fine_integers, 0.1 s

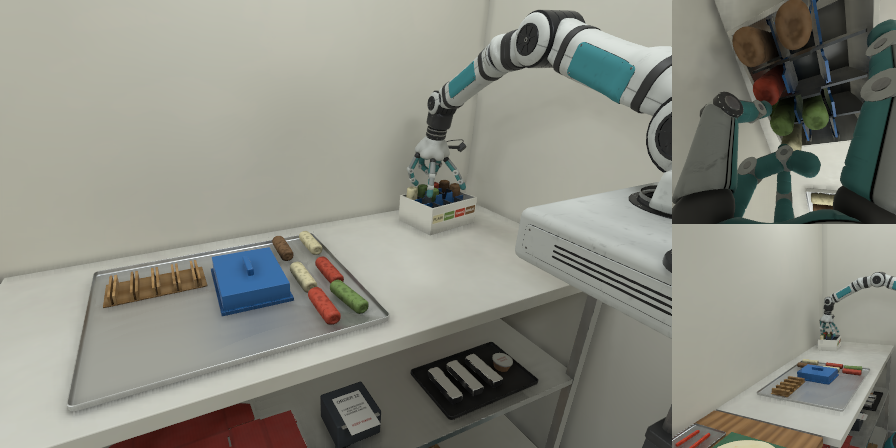R 807 -98 990, 17 2 -98, -41 91 -6, 107, tips 0 -36 145, 111 -36 130, 69 95 129, -18 25 145, 20 6 93. Base. Camera -224 679 1375, 84 -38 -39, -41 -91 0
80681,-9815,99011,-6311,28981,-290,10708,0,-3611,14537,11108,-3626,12955,6867,9511,12943,-1819,2533,14500,1964,650,9288,0,0,0

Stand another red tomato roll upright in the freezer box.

80672,-9815,98995,-6311,28985,-288,10644,0,-3399,14637,11125,-3663,12944,6865,9518,12937,-1935,2713,14579,1952,649,9290,-2,0,-1
